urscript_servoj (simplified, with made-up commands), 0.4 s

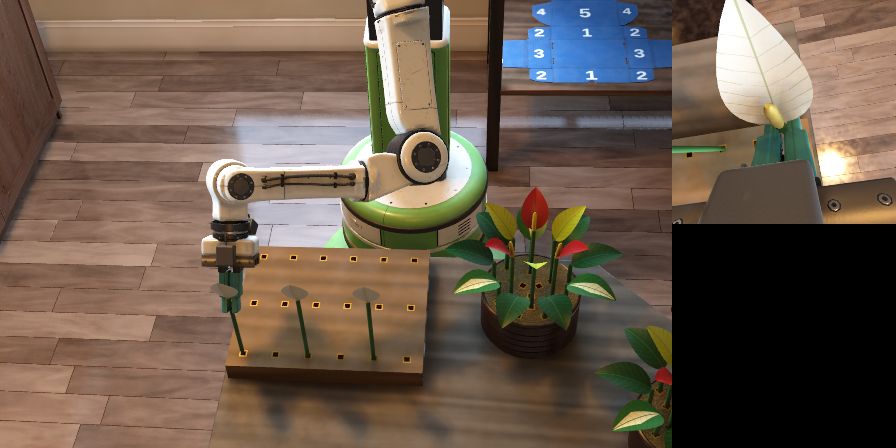R joints -23 40 83 103 -6 -90 -66, 792 -266 944, 61 0 -79, 0 -100 0, 7. Torso joints 582. Base. Camera 1972 163 2351, -70 -13 -71, -10 99 -8
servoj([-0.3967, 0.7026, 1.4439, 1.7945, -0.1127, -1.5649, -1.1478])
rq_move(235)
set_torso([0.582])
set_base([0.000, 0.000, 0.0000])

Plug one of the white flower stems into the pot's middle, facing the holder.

servoj([-0.3935, 0.7195, 1.4450, 1.8043, -0.1281, -1.5774, -1.1567])
rq_move(255)
set_base([0.000, 0.000, -0.0001])
